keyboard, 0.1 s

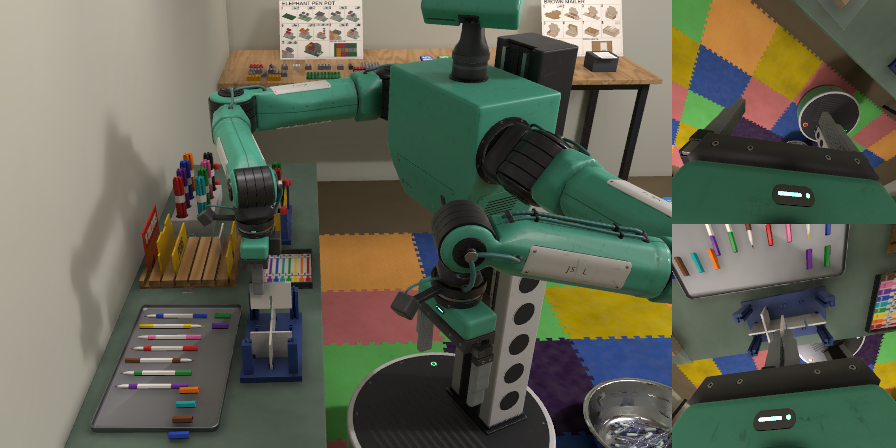R -146 698 1032, -1 100 0, -4 0 100, 3. L 156 600 690, 0 100 0, -44 0 90, 110. Base. Camera 850, 0 48 88, 100 0 0

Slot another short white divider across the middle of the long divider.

R> a1 f7 x3
